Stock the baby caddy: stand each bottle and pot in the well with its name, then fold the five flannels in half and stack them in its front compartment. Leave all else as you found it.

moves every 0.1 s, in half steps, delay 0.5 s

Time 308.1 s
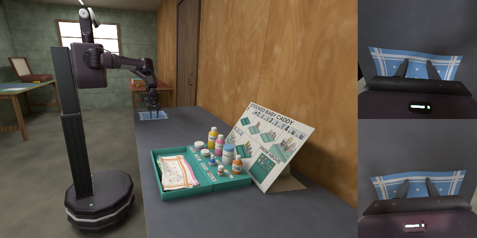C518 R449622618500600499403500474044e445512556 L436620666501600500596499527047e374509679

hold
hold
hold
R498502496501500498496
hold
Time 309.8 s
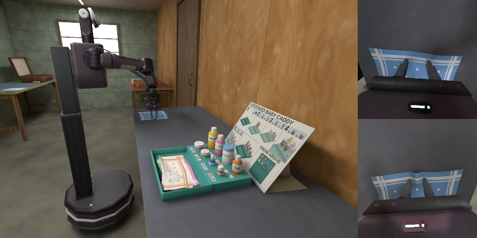C518 R449622618500600500404500474024e446512555 L436620666501600500596499527047e374509679

hold
hold
R501502496500500500495
hold
hold
hold
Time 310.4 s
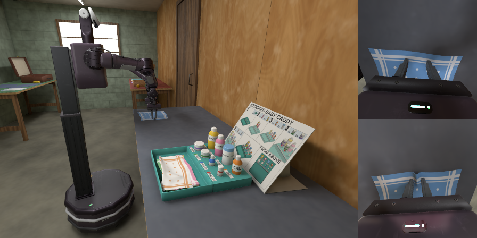C518 R449622618500600500404500474020e446512555 L436620666501600500596499527047e374509679

R501502496500500500496
hold
hold
hold
R501502496500502497497
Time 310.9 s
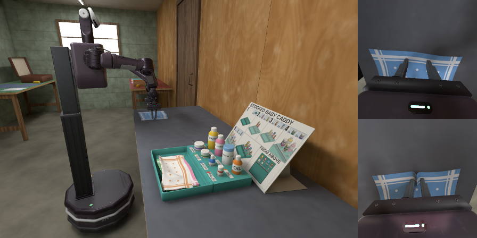C518 R449622618500600500404500473016e446512555 L436620666501600500596499527047e374509679

R501502496500502497505
R500502497500500500500
hold
R501502496500500500506
hold
hold
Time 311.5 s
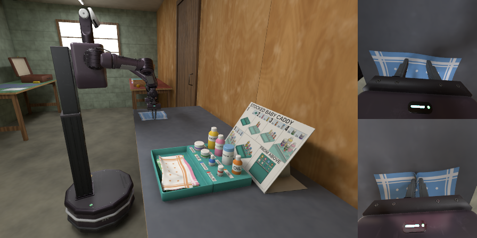C518 R449622618500600500403500474008e446512555 L436620666501600500596499527047e374509679

hold
R501502496501500498490
hold
hold
hold
hold
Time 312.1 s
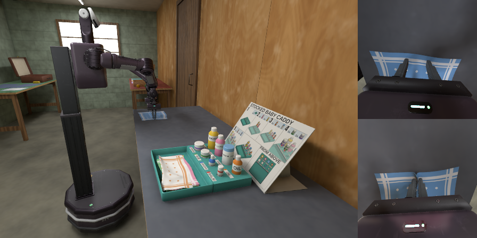C518 R449622618500600500403500474005e446512555 L436620666501600500596499527047e374509679

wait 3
L499502494
L499506492499502502500
L499508494
L500506497
L500504497
L498502499
L498502499
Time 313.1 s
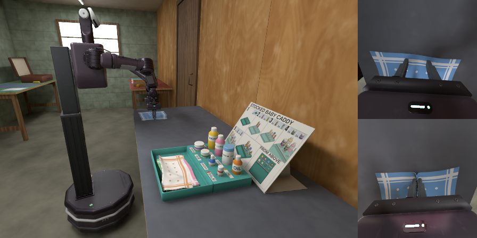C518 R449622618500600500404501474002e446512555 L436620665501600500596499527047e375510679

L498502499500500500496
hold
hold
hold
L497502498500500500496
hold
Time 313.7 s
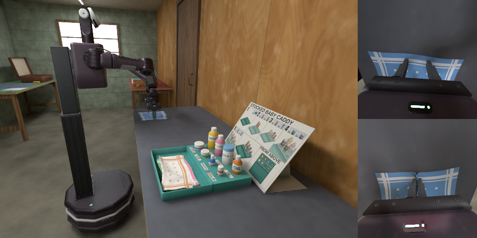C518 R449622618501600501404501474002e446512555 L436622665500600500597500526047e375510678

hold
hold
L500502497500498500496
hold
hold
